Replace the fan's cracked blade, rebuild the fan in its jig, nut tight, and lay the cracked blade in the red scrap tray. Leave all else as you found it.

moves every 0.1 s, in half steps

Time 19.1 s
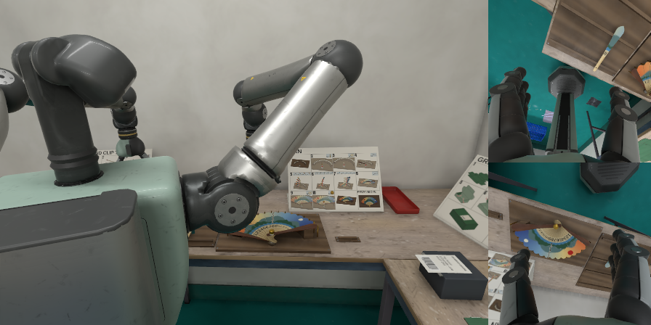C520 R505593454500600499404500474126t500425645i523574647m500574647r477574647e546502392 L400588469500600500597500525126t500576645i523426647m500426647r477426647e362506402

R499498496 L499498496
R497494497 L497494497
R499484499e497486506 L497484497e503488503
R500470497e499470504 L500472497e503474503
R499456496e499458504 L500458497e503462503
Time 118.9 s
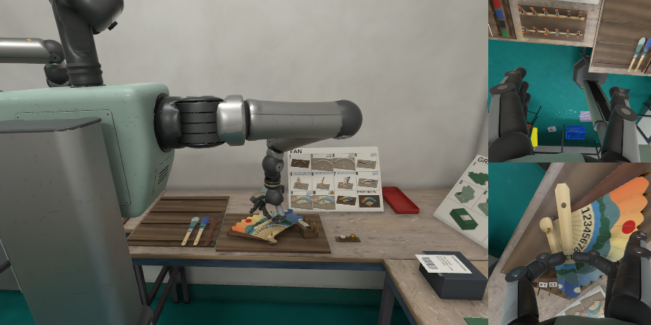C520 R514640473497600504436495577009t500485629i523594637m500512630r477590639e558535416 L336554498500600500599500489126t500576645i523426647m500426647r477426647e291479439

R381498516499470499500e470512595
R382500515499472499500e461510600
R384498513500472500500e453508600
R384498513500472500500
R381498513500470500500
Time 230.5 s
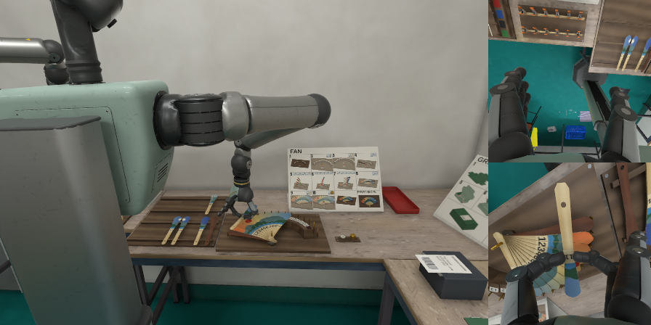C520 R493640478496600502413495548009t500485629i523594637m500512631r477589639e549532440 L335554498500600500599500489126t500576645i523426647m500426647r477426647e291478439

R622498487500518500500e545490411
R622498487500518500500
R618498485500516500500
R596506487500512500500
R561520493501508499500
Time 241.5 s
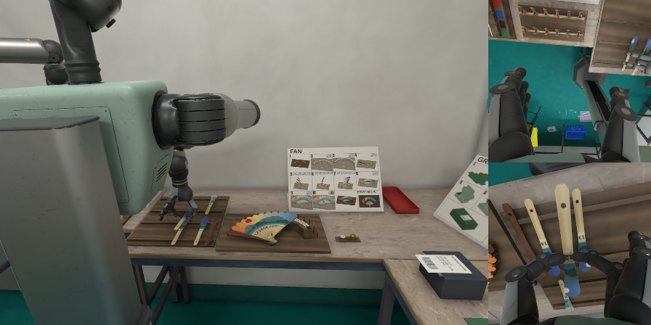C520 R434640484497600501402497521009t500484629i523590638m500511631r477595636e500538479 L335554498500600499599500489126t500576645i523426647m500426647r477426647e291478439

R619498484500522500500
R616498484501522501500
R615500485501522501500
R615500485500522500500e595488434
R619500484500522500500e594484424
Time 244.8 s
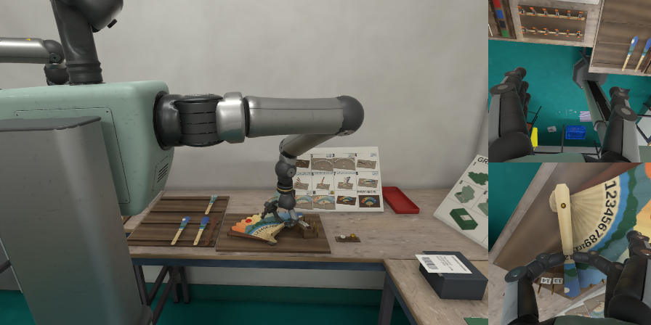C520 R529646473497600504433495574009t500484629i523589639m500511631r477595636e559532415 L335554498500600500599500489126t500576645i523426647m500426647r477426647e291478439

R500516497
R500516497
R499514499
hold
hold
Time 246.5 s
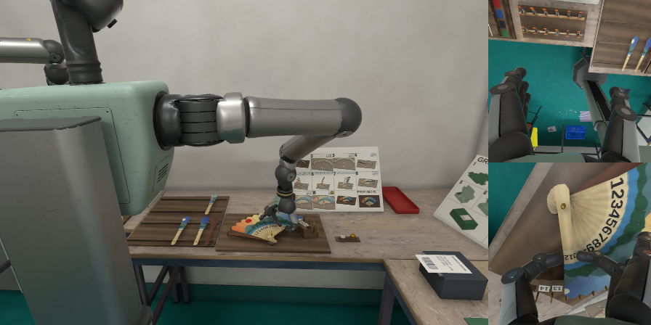C520 R529650473497600504433495574019t500480628i523600631m500517631r477597634e558533416 L335554498500600499599500489126t500576645i523426647m500426647r477426647e291478439

hold
Rr500504496
Ri500501499r500504496
hold
hold
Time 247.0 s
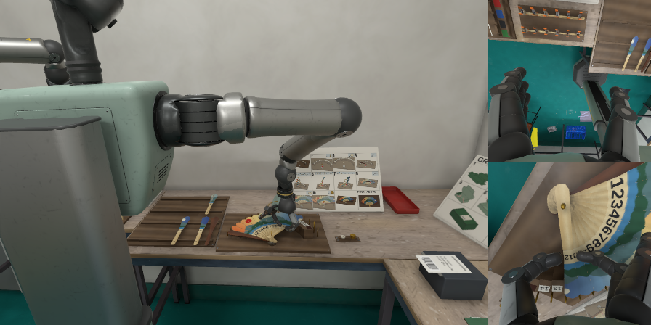C520 R529650473497600504433495574020t500480629i523602629m500517631r477602629e558533416 L335554498500600499599500489126t500576645i523426647m500426647r477426647e291478439

R499478499
R489456500500498500500
R456452504500492500500
R419460506500484500500
R394476509499478499500
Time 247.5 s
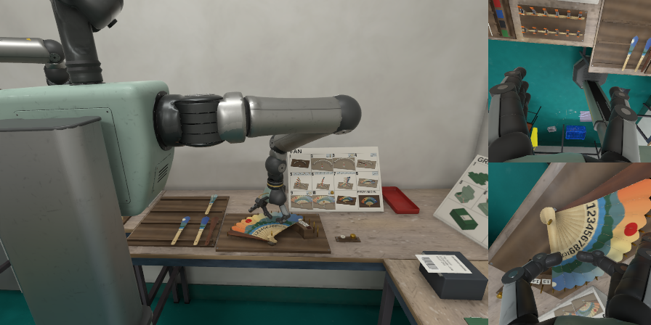C520 R520642474496600504429494570020t500480629i523602629m500517631r477603629e558532418 L336554498500600500599500489126t500576645i523426647m500426647r477426647e291478439

R382490515499476499500e468498593
R377498515499476499500e458502603
R378498513499476499500e450508603
R377500509499476499500e438510606
R378498510500476500500
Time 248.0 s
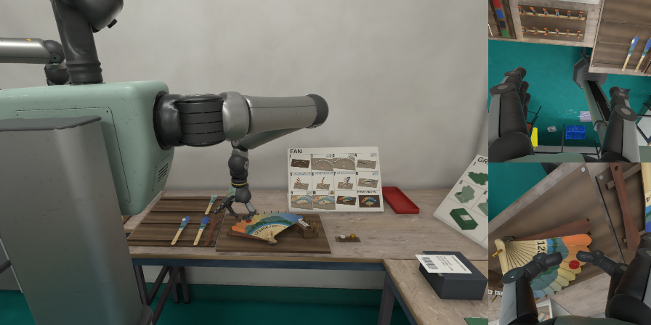C520 R484641478497600502414496550020t500480629i523602629m500517631r477603629e546533444 L335554498500600499599500489126t500576645i523426647m500426647r477426647e291478439

R383498512500476500500
R380500512499476499500
R381498513500476500500e400510587
R381498513500476500500e399506577
R378498513500476500500e389510570
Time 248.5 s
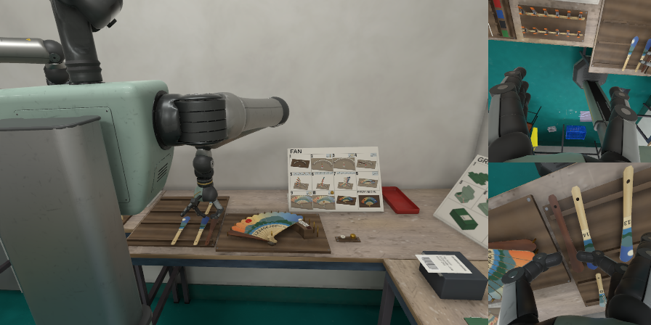C520 R452641482497600501405497530020t500480629i523602629m500517631r477603629e522536468 L335554498500600499599500489126t500576645i523426647m500426647r477426647e291478439

R381500510500476500500e389510559
R383502509500476500500
R390510510501478499500
R418534508501482499500
R452556505500488500500
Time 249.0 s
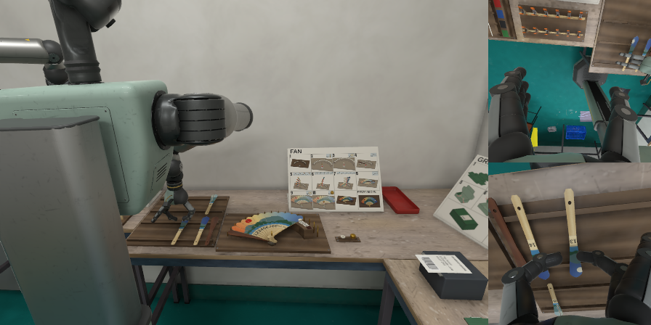C520 R425644485499600500401499512020t500480629i523602629m500517631r477603629e494541480 L335554498500600500599500489126t500576645i523426647m500426647r477426647e291478439

R482560501
R499548499
R504528499
hold
hold
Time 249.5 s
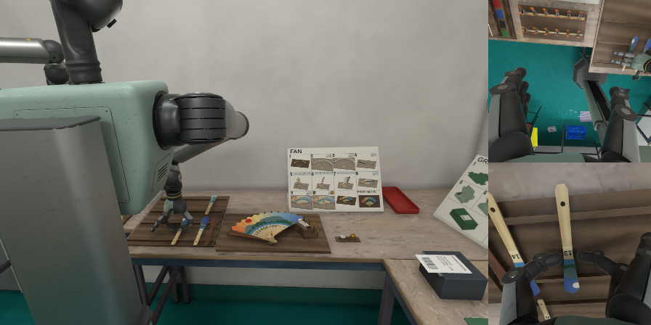C520 R423655485498600500400498510020t500480629i523602629m500517631r477603629e489548480 L335554498500600499599500489126t500576645i523426647m500426647r477426647e291478439

hold
hold
hold
R506498497
R506498497
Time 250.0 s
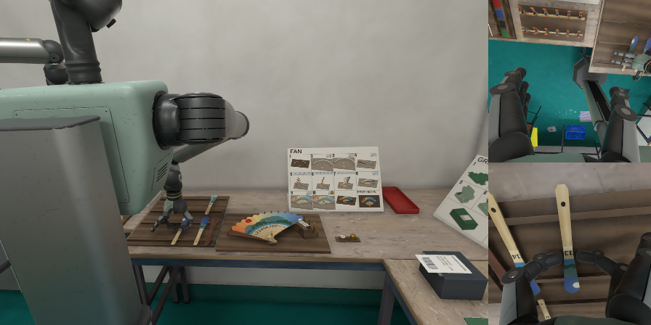C520 R423655485498600500400498510020t500480629i523602629m500517631r477603629e490548480 L335554498500600499599500489126t500576645i523426647m500426647r477426647e291478439

hold
hold
R503504497
R503510497
R503512497
R503510497
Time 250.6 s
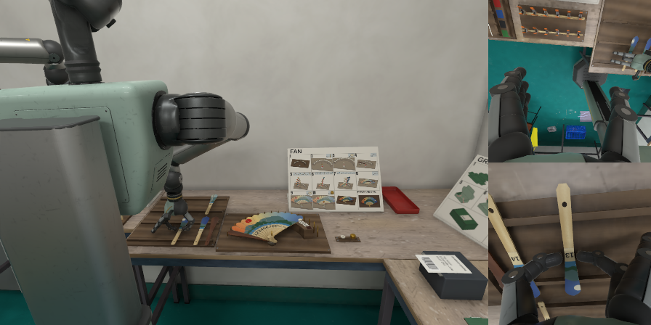C520 R423656485498600500400498510020t500480629i523602629m500517631r477603629e490549479 L335554498500600499599500489126t500576645i523426647m500426647r477426647e291478439

hold
hold
hold
Rt500503500m500496499
Rt500505500m500494499
hold
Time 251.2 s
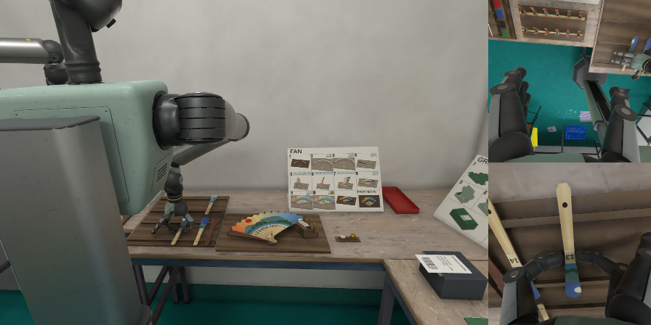C520 R423657485498600500400498510015t500482629i523602629m500515631r477603629e490549479 L335554498500600499599500489126t500576645i523426647m500426647r477426647e291478439

Rt500504500m500495500
Rt500503500m500495500
Rt500499500m500499500
Rt500501499i500497502m500497498r500497503
Ri500494505r500496504
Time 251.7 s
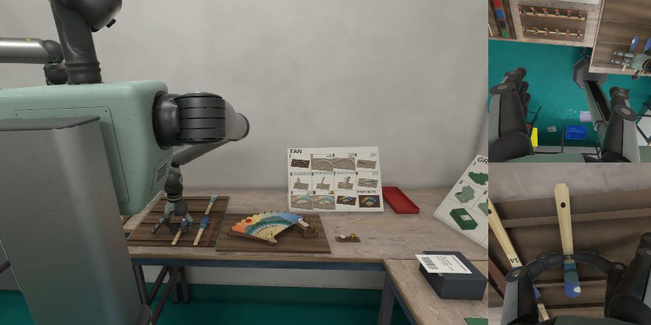C520 R423657485498600500400498510009t500484629i523602630m500511631r477602629e490549479 L335554498500600499599500489126t500576645i523426647m500426647r477426647e291478439

R501488499t500503499i500494505m500496498r500494505e500490503
R501466499i500494504r500494505e503474506
R506442497i500494505r500495504e510460507
R511424494500504500500i500494504r500495504
R540430492500510500500
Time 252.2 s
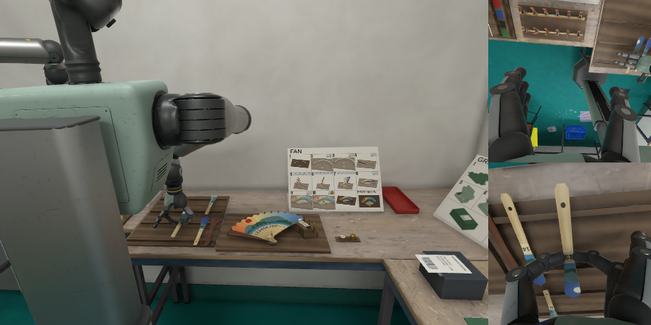C520 R425646485498600500401498511009t500485629i523593637m500511631r477594636e493542480 L335554498500600499599500489126t500576645i523426647m500426647r477426647e291478439

R579456487501520501500
R610482484500526503500i500498501r500500499
R622494481499528501500
R622498481500528500500r500499500e607488446
R622500481500530500500r500497502e605486436
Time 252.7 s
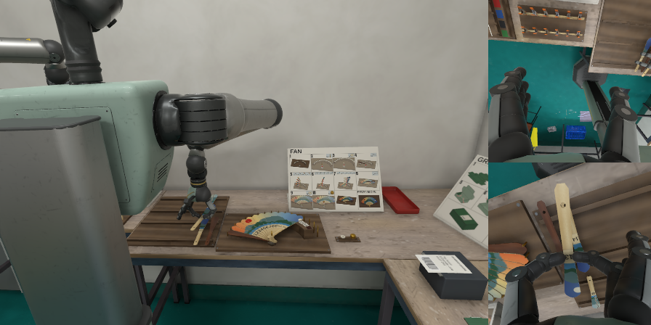C520 R452640481497600501406497533009t500485629i523589639m500511631r477592637e520537470 L335554498500600499599500489126t500576645i523426647m500426647r477426647e291478439

R618498483500530500500e600488427
R619498481500528500500e595490417
R619500481501528501500e590486409
R622500481500530500500
R620498483500528500500
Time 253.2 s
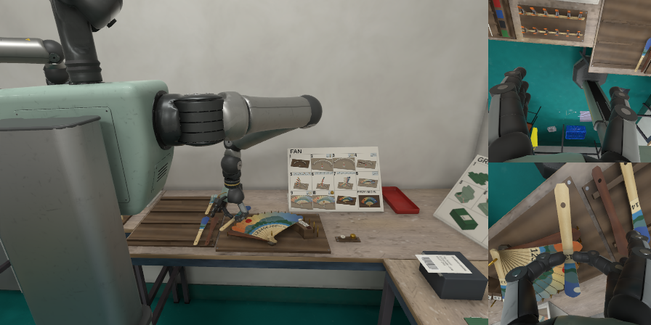C520 R484640477497600502418496557009t500485629i523589639m500511631r477589639e545534446 L335554498500600499599500489126t500576645i523426647m500426647r477426647e291478439

R619500481500528500500
R620500483501530501500
R618498483501530501500
R618498483500528500500
R616500484501528499500
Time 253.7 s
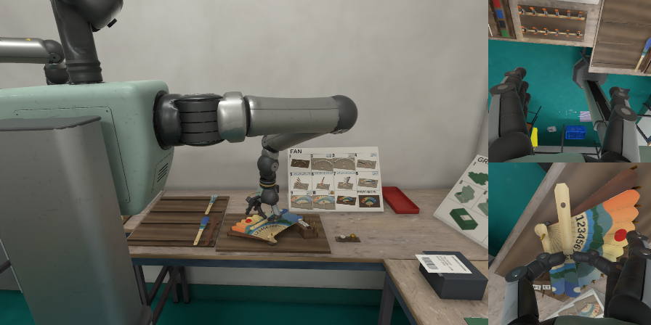C520 R517640473497600504436495577009t500485629i523589639m500511631r477589639e558532418 L335554498500600500599500489126t500576645i523426647m500426647r477426647e291478439

R593508487501524499500
R559520489500514500500
R528520495500506500500
R509510497
hold
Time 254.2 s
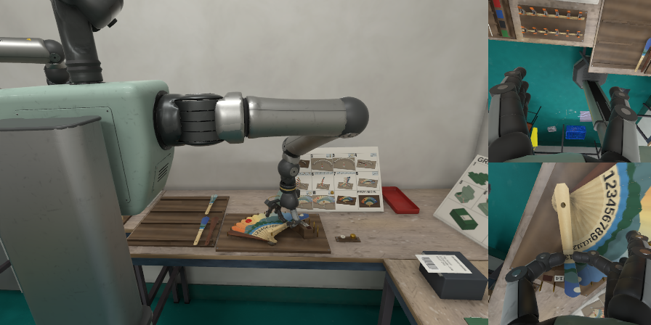C520 R532644471497600504446495584009t500485629i523589639m500511631r477589639e560532410 L336554498500600499599500489126t500576645i523426647m500426647r477426647e291478439

R499498499
hold
hold
hold
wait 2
R496498499
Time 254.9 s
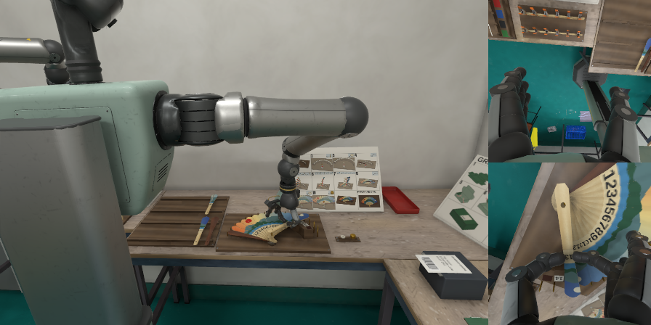C520 R532644471498600504446495584009t500485629i523589639m500511631r477589639e560532410 L335554498500600499599500489126t500576645i523426647m500426647r477426647e291478439

hold
hold
hold
R497502500501502501500
R497504500
R499506499
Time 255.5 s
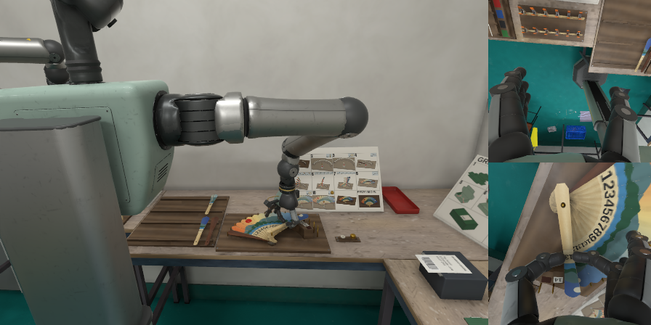C520 R531645471497600505447494585009t500485629i523589639m500511631r477589639e560533411 L335554498500600499599500489126t500576645i523426647m500426647r477426647e291478439

R499510499e497500514
R499514499e497496517
R500514500e497500514
R500514497e497508508
R500512497
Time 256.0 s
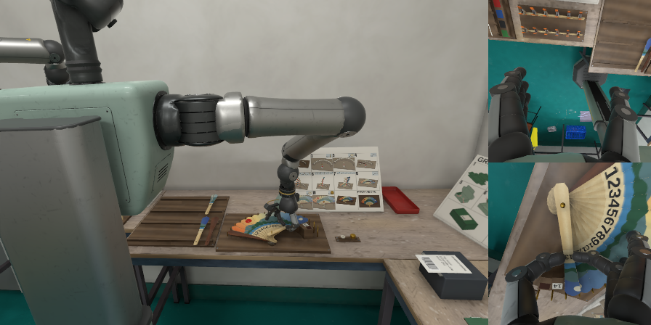C520 R531649471497600505447494585009t500485629i523589639m500511631r477589639e559533413 L335554498500600499599500489126t500576645i523426647m500426647r477426647e291478439

R500506497
hold
hold
Rt500501499m500498499
R499500499t500499500m500499500
Rm500501500
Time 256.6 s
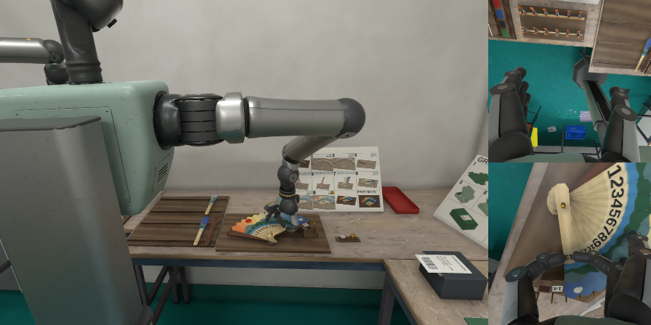C520 R531650471497600505447494585009t500485629i523589639m500511631r477589639e559533413 L335554498500600500599500489126t500576645i523426647m500426647r477426647e291478439

Rt500499500
Rt500498500m500502500
Rt500498500m500502500
Rt500495500m500506500
Rt500497500m500506500
Rm500505500
Rm500501500
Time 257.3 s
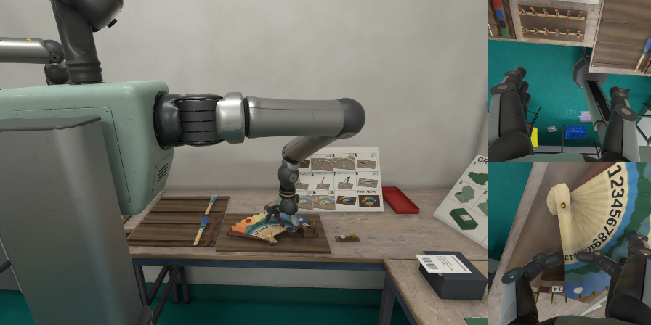C520 R531650471497600505447494585020t500481629i523589639m500518630r477589639e559533413 L335554498500600499599500489126t500576645i523426647m500426647r477426647e291478439

hold
Ri500503498m500500501r500503498
Ri500508495r500508494
Ri500509494r500510493
Ri500507495
hold
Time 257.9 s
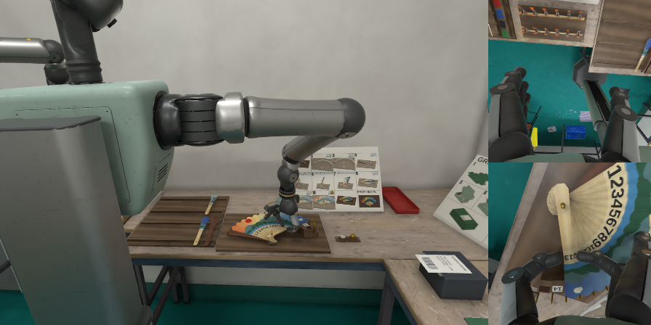C520 R531650471497600505447494585020t500480629i523597634m500517631r477598633e559533413 L335554498500600500599500489126t500576645i523426647m500426647r477426647e291478439

Rm500501500
hold
R499486499
R496466499
R472456503499492499500t500501500i500502498r500501499
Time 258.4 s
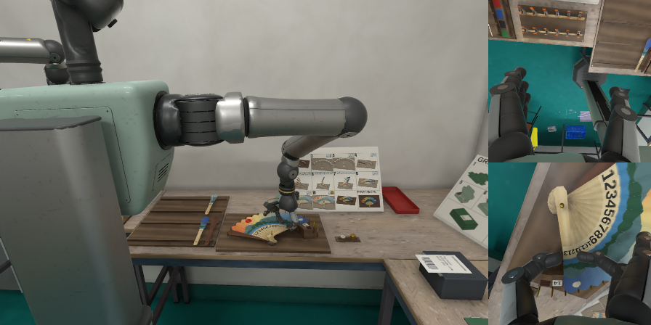C520 R530645471497600505447494584020t500480629i523599632m500518631r477600632e559532412 L336554498500600499599500489126t500576645i523426647m500426647r477426647e291478439

R438458505499482499500i500503498r500502498
R411470512499472499500i500503497
R394486515499468499500m500499500r500502498e480496579
R387496516499466499500
R387498516499466499500i500501499r500501499
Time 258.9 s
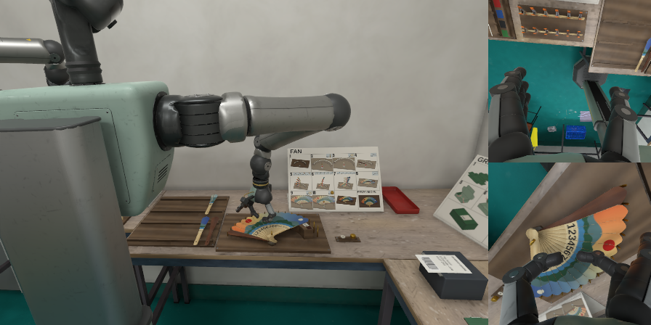C520 R504640475497600503425496566019t500481629i523602630m500517631r477602630e555532427 L335554498500600499599500489126t500576645i523426647m500426647r477426647e291478439

R384500513499464499500
R385498512500464500500
R388498515500466500500
R388498515499466499500e423506598
R385498515499466499500e414504595
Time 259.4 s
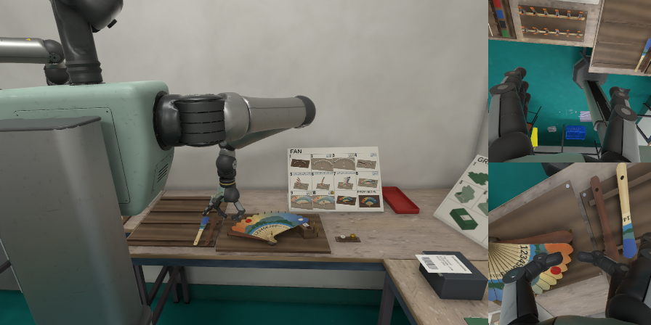C520 R473640479497600501408497539019t500481629i523602629m500517631r477602629e540535453 L335554498500600500599500489126t500576645i523426647m500426647r477426647e291478439

R385498515500464500500e406504587
R391504512500466500500
R394510515501468499500
R416528509501474499500
R449550505500484500500
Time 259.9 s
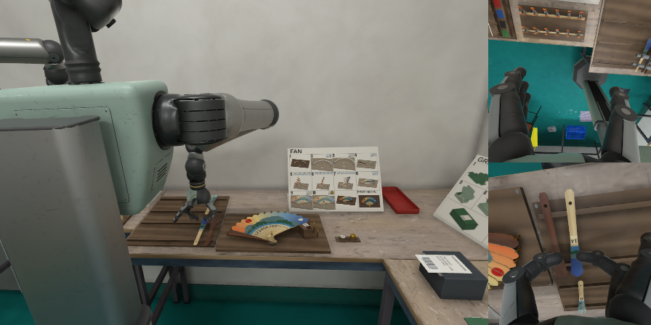C520 R446645483498600500401498511019t500481629i523602629m500517631r477602629e515538473 L335554498500600499599500489126t500576645i523426647m500426647r477426647e291478439

R477558503500492500500
R494552500
R503534497
hold
R501500499501500501500
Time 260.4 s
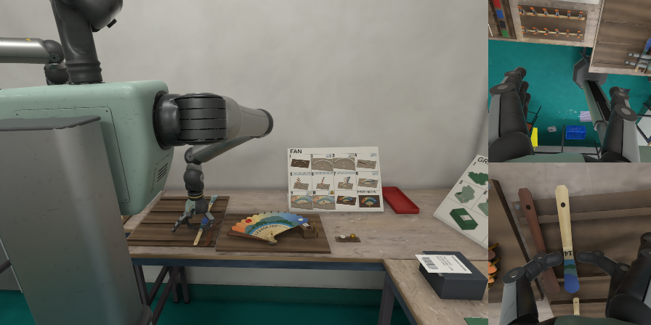C520 R445655483498600500400498509019t500481629i523602629m500517631r477602629e510546474 L335554498500600499599500489126t500576645i523426647m500426647r477426647e291478439

R501498499
hold
R503502497
R504508499
R504512499
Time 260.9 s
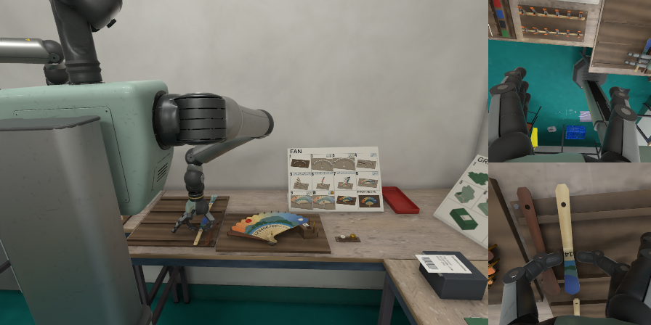C520 R445656483498600500400498509019t500481629i523602629m500517631r477602629e510546473 L335554498500600499599500489126t500576645i523426647m500426647r477426647e291478439

R501510499e494500503
R501506499
hold
hold
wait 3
R503500497
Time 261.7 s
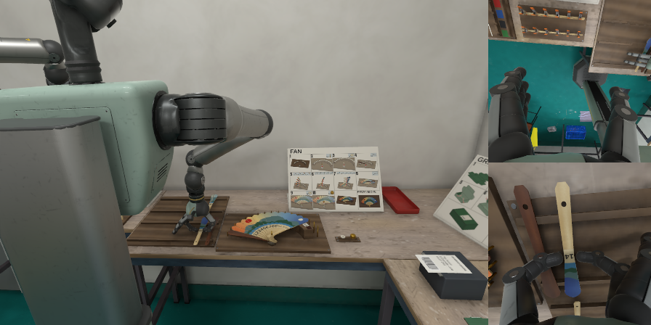C520 R445657483498600500400498509019t500481629i523602629m500517631r477602629e510546473 L335554498500600499599500489126t500576645i523426647m500426647r477426647e291478439

R504500496
hold
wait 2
Rt500504500m500496500
Rt500505500m500495500
Rm500495500
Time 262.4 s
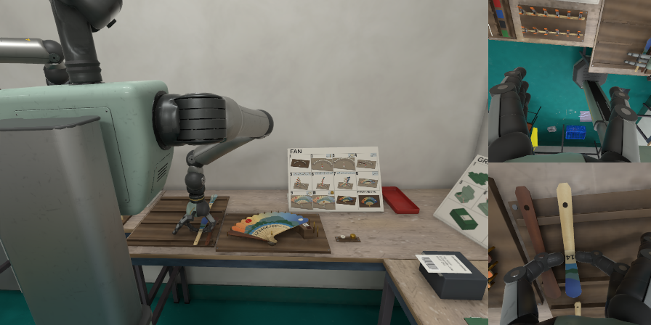C520 R445657483498600500400498509014t500483629i523602629m500514631r477602629e510547473 L335554498500600499599500489126t500576645i523426647m500426647r477426647e291478439

Rt500504500m500495500
Rt500503500m500495500
Rt500499499m500498499
Rt500501498i500497503m500496497r500497503
R501500499i500496504m500497497r500495504
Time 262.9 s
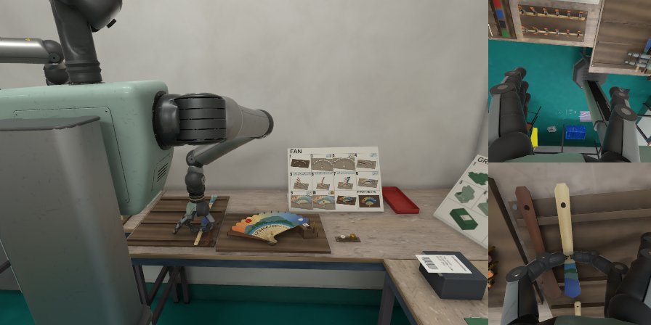C520 R445657483498600500400498509009t500485629i523602630m500511631r477602630e510546473 L335554498500600500599500489126t500576645i523426647m500426647r477426647e291478439

R501486499t500503498i500494505m500496498r500494505
R500466497t500503499i500494505r500494505
R503444497i500494505r500494504
R510426496500502500500i500494504r500493505
R535432493500512500500i500497502
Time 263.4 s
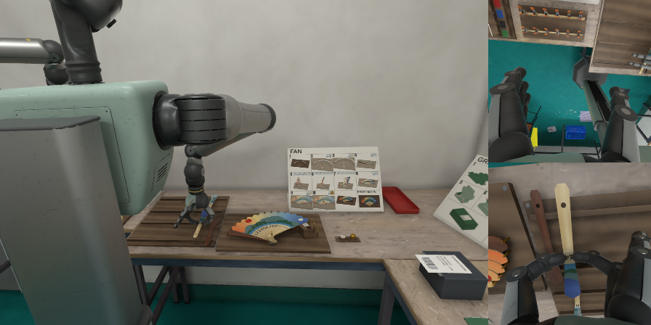C520 R446646483498600501401498510009t500485629i523593637m500511631r477592637e513540473 L335554498500600499599500489126t500576645i523426647m500426647r477426647e291478439

R572456485499526501500
R599480481499534501500i500498501r500498501e590478446
R613492478501538501500e592482431
R613498478501540501500
R610500478499540501500
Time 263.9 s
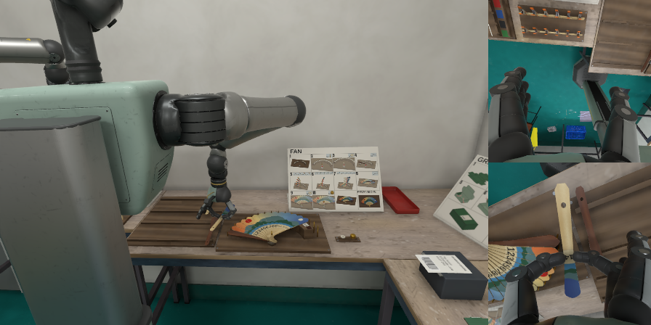C520 R471640479497600502408497540009t500485629i523590639m500511631r477589639e536535457 L335554498500600500599500489126t500576645i523426647m500426647r477426647e291478439

R612500477499540501500
R609498480501540501500
R612500480503540500500
R610500478500538500500e547488408
R613500478500540500500e540484410
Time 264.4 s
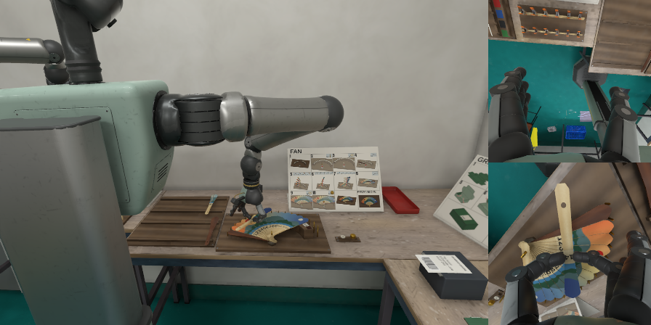C520 R502641473497600503430496571009t500485629i523589639m500511631r477589639e554533430 L335554498500600499599500489126t500576645i523426647m500426647r477426647e291478439

R610498481503540500500
R608498481500538500500
R606498480500538500500
R584508482501530499500
R551522489501518499500
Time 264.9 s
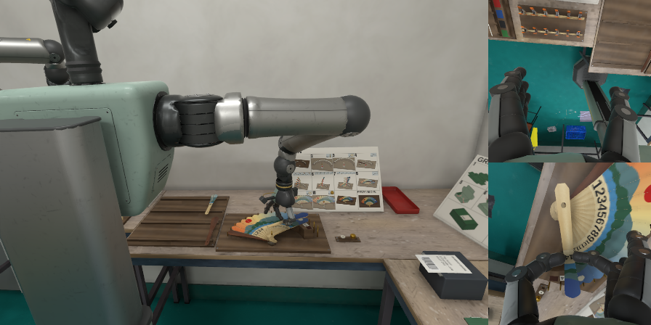C520 R530641469498600505458495591009t500485629i523589639m500511631r477589639e560531408 L336554498500600500599500489126t500576645i523426647m500426647r477426647e291478439

R521522496500508500500
hold
R499500499
R499498499501500499500
hold
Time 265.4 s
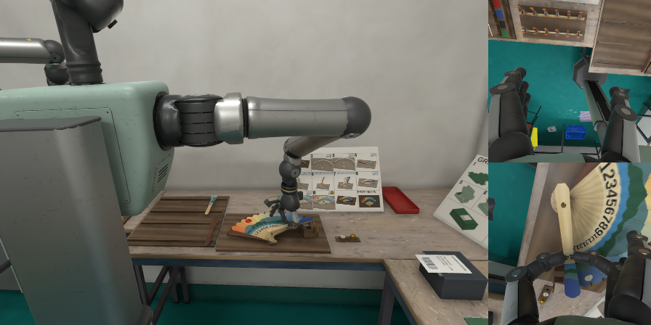C520 R533644469498600505461495592009t500485629i523589639m500511631r477589639e560532408 L335554498500600499599500489126t500576645i523426647m500426647r477426647e291478439

hold
hold
hold
hold
R496498499
hold
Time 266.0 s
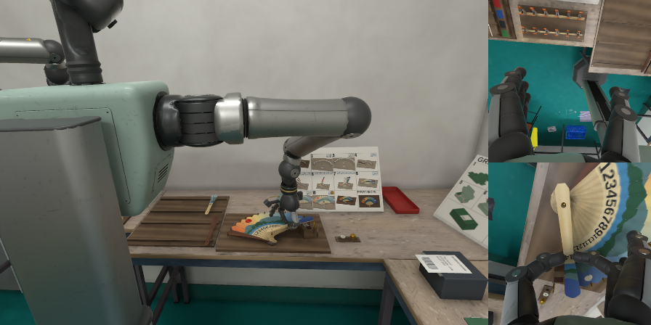C520 R532644469498600505461495592009t500485629i523589639m500511631r477589639e560532408 L335554498500600499599500489126t500576645i523426647m500426647r477426647e291478439

hold
hold
R500502500
R499508501
R499512499
R499516499
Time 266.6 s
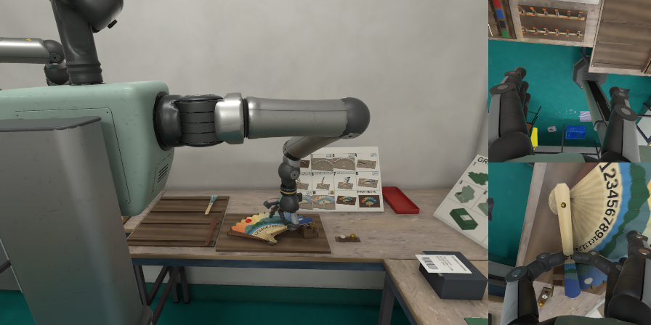C520 R532647469498600505461495592009t500485629i523589639m500511631r477589639e560533409 L335554498500600499599500489126t500576645i523426647m500426647r477426647e291478439

R500516497
R500512497
R499506499
hold
hold
hold
